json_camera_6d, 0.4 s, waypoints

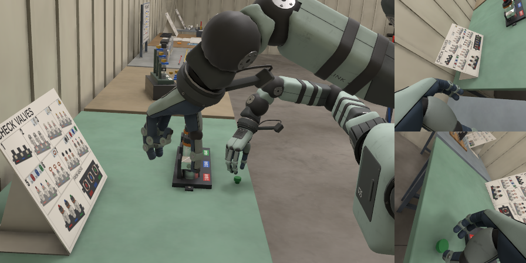R 122 108 1379, -5 96 29, -63 19 -75, 31, tips 12 18 104, 20 61 105, 5 61 105, -8 34 55. L -33 37 669, -5 96 29, 75 22 -62, 66, tips 13 0 105, 20 -79 106, 5 -78 106, -8 -34 55. Base. Camera 547, 5 -96 -29
{"right": {"position": [0.122, 0.108, 1.379], "rotation": [0.776, 0.223, -0.590, -0.628, 0.194, -0.753], "gripper": 0.031, "thumb": [0.012, 0.018, 0.104], "index": [0.020, 0.061, 0.105], "middle": [0.005, 0.061, 0.105], "ring": [-0.008, 0.034, 0.055]}, "left": {"position": [-0.033, 0.037, 0.669], "rotation": [0.656, -0.187, 0.731, 0.754, 0.220, -0.619], "gripper": 0.066, "thumb": [0.013, 0.000, 0.105], "index": [0.020, -0.079, 0.106], "middle": [0.005, -0.078, 0.106], "ring": [-0.008, -0.034, 0.055]}, "base": [0.000, 0.000, 0.000]}

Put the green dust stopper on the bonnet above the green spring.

{"right": {"position": [0.120, 0.137, 1.387], "rotation": [0.776, 0.219, -0.591, -0.628, 0.183, -0.757], "gripper": 0.031, "thumb": [0.012, 0.017, 0.104], "index": [0.020, 0.061, 0.106], "middle": [0.005, 0.061, 0.105], "ring": [-0.008, 0.034, 0.055]}, "left": {"position": [-0.033, 0.037, 0.670], "rotation": [0.656, -0.187, 0.731, 0.754, 0.220, -0.619], "gripper": 0.066, "thumb": [0.013, 0.000, 0.105], "index": [0.020, -0.079, 0.106], "middle": [0.005, -0.078, 0.106], "ring": [-0.008, -0.034, 0.055]}, "base": [0.000, 0.000, 0.000]}
